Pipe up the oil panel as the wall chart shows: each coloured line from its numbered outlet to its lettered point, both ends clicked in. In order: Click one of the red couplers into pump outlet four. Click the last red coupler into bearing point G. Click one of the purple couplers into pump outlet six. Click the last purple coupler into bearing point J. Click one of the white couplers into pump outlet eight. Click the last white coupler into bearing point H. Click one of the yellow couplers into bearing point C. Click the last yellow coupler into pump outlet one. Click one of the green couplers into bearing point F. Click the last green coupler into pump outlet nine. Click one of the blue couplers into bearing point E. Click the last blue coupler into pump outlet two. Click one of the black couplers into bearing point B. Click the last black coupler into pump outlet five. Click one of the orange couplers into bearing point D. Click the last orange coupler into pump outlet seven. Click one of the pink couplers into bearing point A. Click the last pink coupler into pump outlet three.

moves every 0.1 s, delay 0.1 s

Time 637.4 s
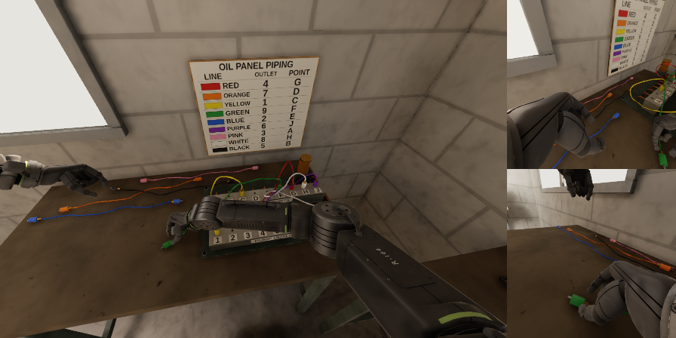C542 R435639321457583465437500578010t513523604i513555605m505537562r491534555l482533550e542593301 L390600339559579486487492401017t512481605i512440605m505463562r492466555l482468550e372560249 E500542

R499510496t500504499i500496499m500500499r501500499
Rt500497501i500504501m500500501r500500501l500500501
R500503498t499496501i499503501
Rt498495501i499504501
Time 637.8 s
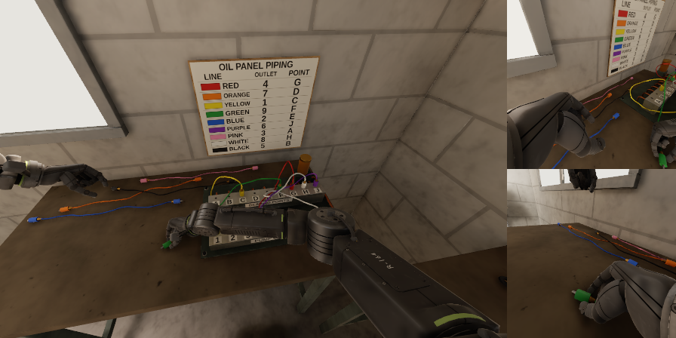C542 R434642320456583465437499578006t514526603i513553605m505537562r492534555l482533550e541594301 L390600339559579486487492401017t512481605i512440605m505463562r492466555l482468550e372560249 E500542

Rt498494501i499505501
Rt498493501
Rt499501501i500498501
Rt499502501
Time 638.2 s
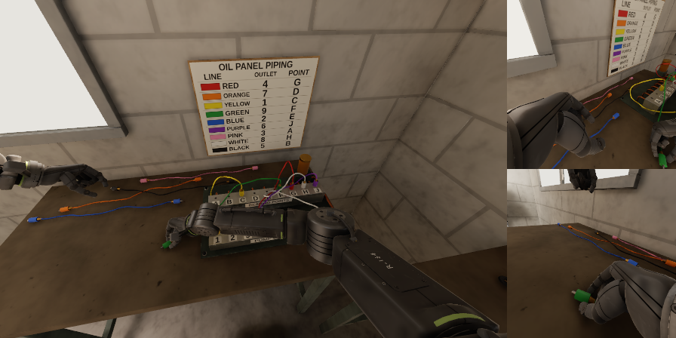C542 R434642320456583465437499578007t514525604i513553605m505537562r492534556l482533550e541594301 L390600339559579486487492401017t512481605i512440605m505463562r492466555l482468550e372560249 E500542

Ri500497501
Rt499500500i500499500
Rt499504499i500495498r500500499
Rt499509497i501490496m500500497r500500498l501500498
Rt500512496i502488496r500500497
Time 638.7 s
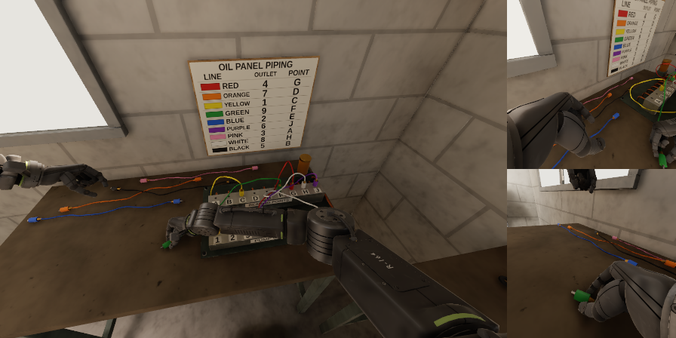C542 R434642320456583465437499578005t514526604i513551605m505537562r492534555l482533550e541594301 L389600339559579486487492401017t512481605i512440605m505463562r492466555l482468550e372560249 E500542

hold
Rm500500497r500500498l501500498
Rt499511497r500500498
hold
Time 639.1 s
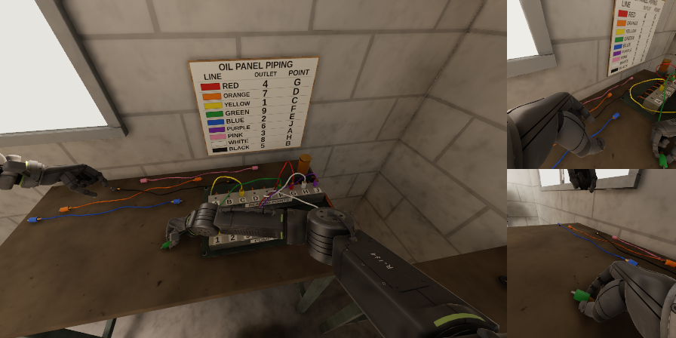C542 R434642320456583465437499578004t515527604i514550605m505537557r492534552l483533547e541594301 L390600339559579486487492401017t512481605i512440605m505463562r492466555l482468550e372560249 E500542

Rm500500497r500500498l500500498
hold
hold
R502486500503496497500t499510497i501491497m500500498r500500498l500501498
R504469502506491494500t499509497e501471514 L503499499
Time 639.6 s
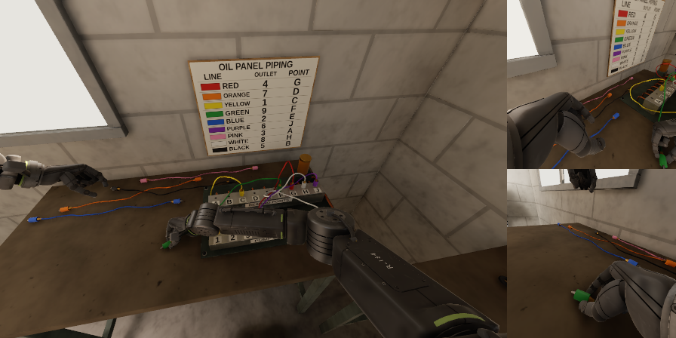C542 R435641320458584465437500577004t514527604i514551605m505537555r492533550l482533545e541594301 L390600339559579486487492401017t512481605i512440605m505463562r492466555l482468550e372560249 E500542

R510449505510486493500t499507498i500493498m500501498r500501498e506456521 L516498501499501501500
R517439508512483494500t500506498i500494498m500501499l500501499 L533496502498502502500
R525435511513481497500t501507498i501493498 L550494504497503504500
R531436513513480500500t501508498i501492498r500501500 L561493505497503505500e502500514
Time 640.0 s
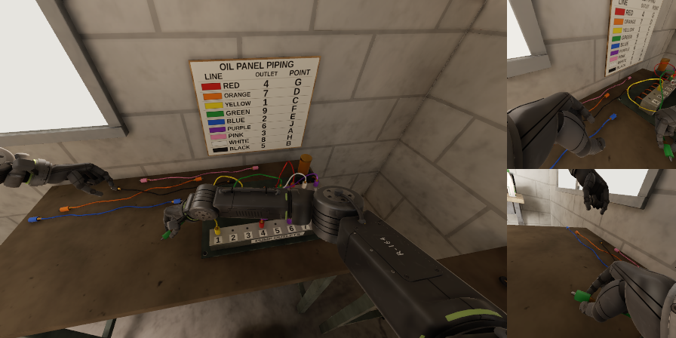C542 R439624323469590470424495565005t513527604i513551605m506538553r492534548l482534543e546579307 L398599340558580483485490402017t512481605i512440605m505463562r492466555l482468550e373560250 E500542

R537440515512479502500t501509498r500501499 L566492506497503505500e504501517
R542444516512479503500 L568492506497502503500e505501521
R548450517512480503500t501508498i502491497r499501499 L567492506498502501500
R554456517512481503500 L567491506499502499500
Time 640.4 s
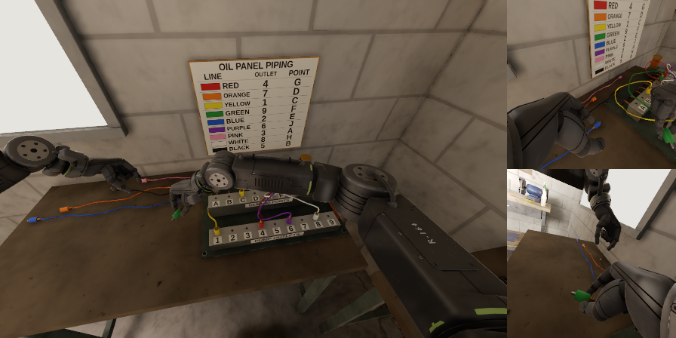C543 R452605328473594477411486544005t513527604i513551606m506538553r492535547l482535543e558570310 L419597342553582479483486403017t512481605i512440605m505463562r492466555l482468550e374561256 E500542

R559464517513482502500 L567491505500502497500
R563470517513483501500 L567491504500501495500
R566477516513485501500e547496489 L566494504501501493500
R568483515513486500500 L563499504501501492500
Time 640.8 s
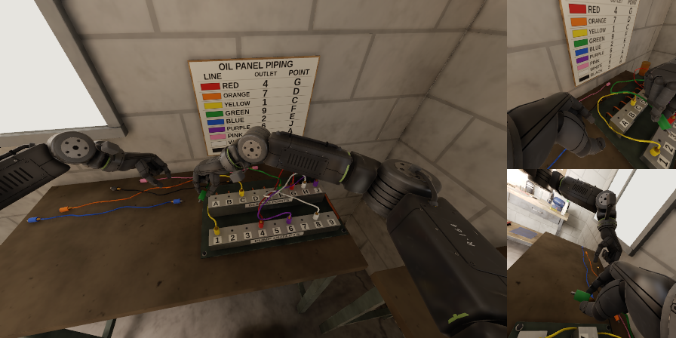C543 R472595335475596486405479524005t513527604i514551605m506538553r491536547l482535543e573568308 L441595344557579477481486403017t512481605i512440605m505463562r492466555l482468550e377563264 E500542

R570488514514488500500 L551510503501501492500
R571492513514489499500 L536518502500501494500
R571495512515490499500 L520516500
R571497511516491498500e544503474 L509509499
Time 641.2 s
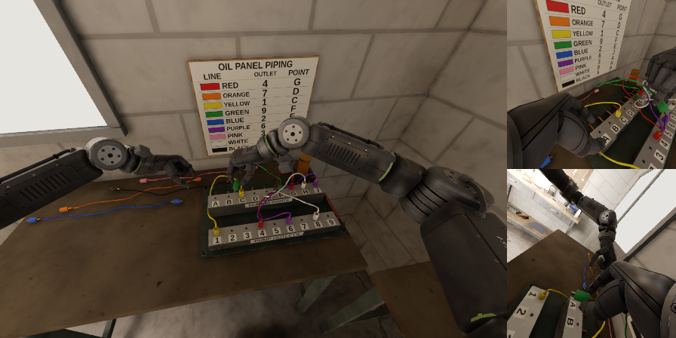C543 R491592339476597497403476509005t513527604i514551605m506538553r491536547l482535543e585568303 L455598345562575477479488403017t512481605i512440605m505463562r492466555l482468550e379566270 E500542

R571500510517492498500e544500471
R571503509518493497500
R571507508519495497500 L501500499
R571510507520495497500
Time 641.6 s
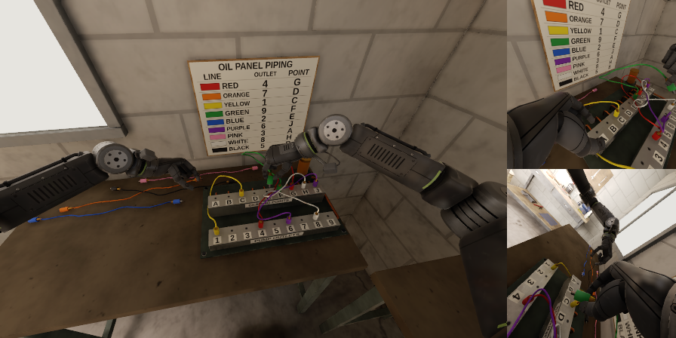C543 R518592344478596517402478495005t513527604i514551605m506538553r491536547l482535543e603569291 L456600345562575477478488403017t512481605i512440605m505463562r492466555l482468550e380567271 E500542

R571513504521496497500
R570515502522496497500
R567518497523497496500
R563522492523497496500e532498448
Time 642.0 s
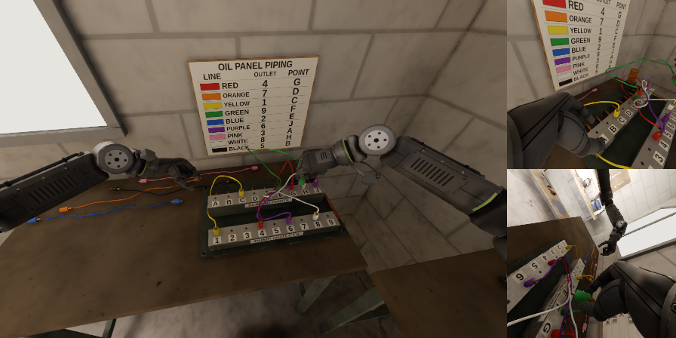C543 R541597346479589540402484486005t513527604i514551605m506538553r491536547l482535543e616571275 L456600345562575477479488403017t512481605i512440605m505463562r492466555l482468550e380567271 E500542

R555529484524497496500e529495445
R547535479524497496500t502505498i500495498
R537541478523497497500t502503499i500497499m500499502r500500502l500500501
R528545480521496498500m500499503l500500502
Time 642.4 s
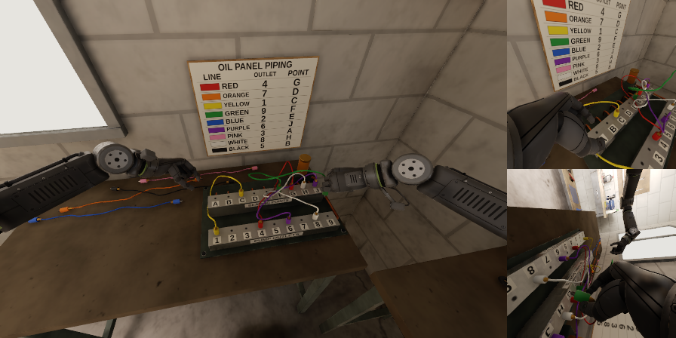C542 R557608341481576562403492479005t514526604i513551605m506538553r491536547l482535543e625569257 L456600345562575477479488403017t512481605i512440605m505463562r492466555l482468550e380567271 E500542

R519542486517495499500i500496499r500499503
R512536491512495500500t500504499m500500502l501499502
R506528495508496500500
R503520497506497501500
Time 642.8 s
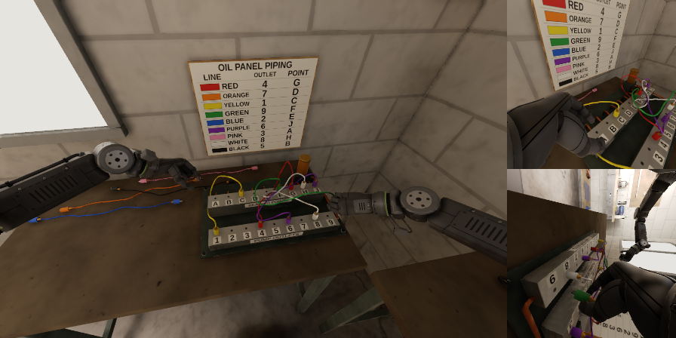C542 R562620338477565572404496473005t514526604i513551605m506537556r491535550l482534546e626571251 L456600345562575477479488403017t512481605i512440605m505463562r492466555l482468550e380567271 E500542

R501512498
hold
hold
hold
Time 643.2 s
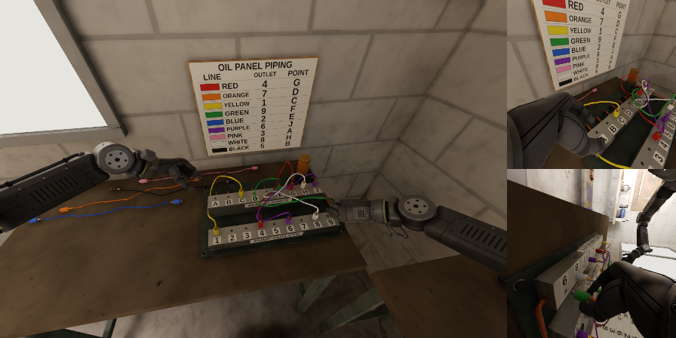C542 R563624338475563574404496471005t514527604i513551605m506537556r491535550l482534546e626572251 L456600345562575477479488403017t512481605i512440605m505463562r492466555l482468550e380567271 E500542

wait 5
R498499499500499500500 L498500499
hold
hold
hold
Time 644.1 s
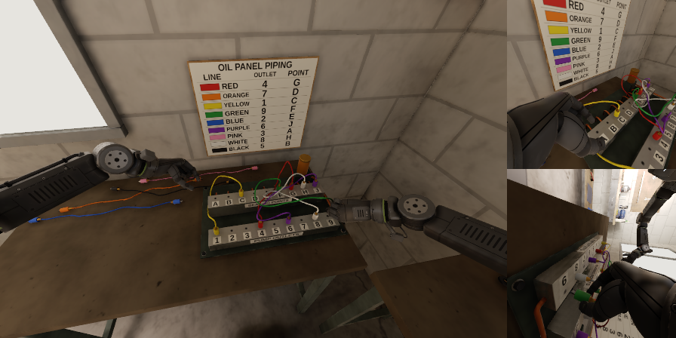C542 R562623338475563574404496471005t514527604i513551605m506537556r491535550l482534546e626572251 L456600345562575477479488403017t512481605i512440605m505463562r492466555l482468550e380567271 E500542

hold
R498504500501500497500
R497508501501500494500t499505499i501495499
R497509501501500494500
R498507501
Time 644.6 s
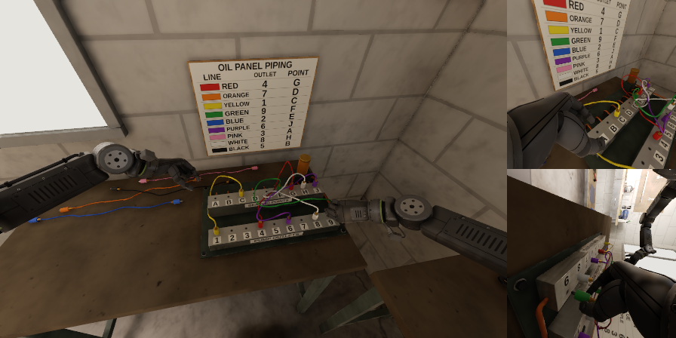C542 R562626339478563574404501471005t513527604i513551606m506537556r491535550l482534546e625573252 L455600345562575477479488403017t512481605i512440605m505463562r492466555l482468550e380567271 E500542

R499505500
R500504499
R500502499494500498500
R500500499487501496500
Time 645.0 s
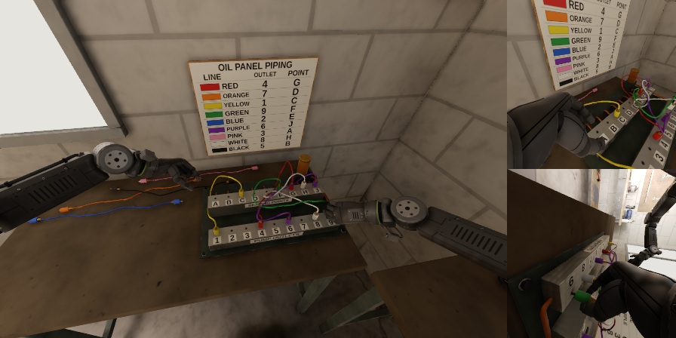C542 R562627339479564574404502471005t513527604i513552606m506537556r491535550l482534546e625574252 L456600345562575477479488403017t512481605i512440605m505463562r492466555l482468550e380567271 E500542

R499499500482501495500
R500498501480501494500e495497520
R500498501480500494500t503504499
R500497501480501493500
